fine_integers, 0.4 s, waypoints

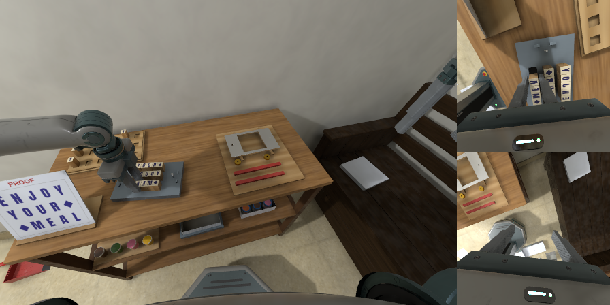R 388 -473 325, 0 0 -100, -30 -96 0, 102. L 459 295 52, 0 0 -100, 100 1 0, 29. Base. Camera 131 -6 585, 65 -4 -76, -6 -100 0
38797,-47253,32548,31062,-4693,67,10170,45944,29467,5178,-22103,-22250,-20,2893,0,0,0

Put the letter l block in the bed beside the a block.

38794,-47274,32543,31064,-4694,71,10170,48502,33573,9460,-21837,-22530,-36,3193,1,-3,2
